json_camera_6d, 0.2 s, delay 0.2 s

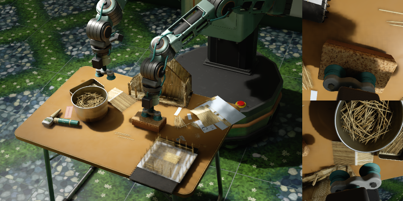R -163 -88 1801, 6 78 62, -89 -25 39, 40. L 1 61 1788, -2 88 48, -88 -24 40, 0. Camera 1193, -6 -78 -63
{"right": {"position": [-0.163, -0.088, 1.801], "rotation": [-0.461, 0.573, -0.677, -0.886, -0.250, 0.391], "gripper": 0.040}, "left": {"position": [0.001, 0.061, 1.788], "rotation": [-0.468, 0.412, -0.782, -0.883, -0.240, 0.403], "gripper": 0.000}}

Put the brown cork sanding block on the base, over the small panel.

{"right": {"position": [-0.164, -0.087, 1.801], "rotation": [-0.461, 0.574, -0.677, -0.886, -0.250, 0.391], "gripper": 0.040}, "left": {"position": [-0.001, 0.029, 1.762], "rotation": [-0.470, 0.396, -0.789, -0.882, -0.245, 0.403], "gripper": 0.000}}
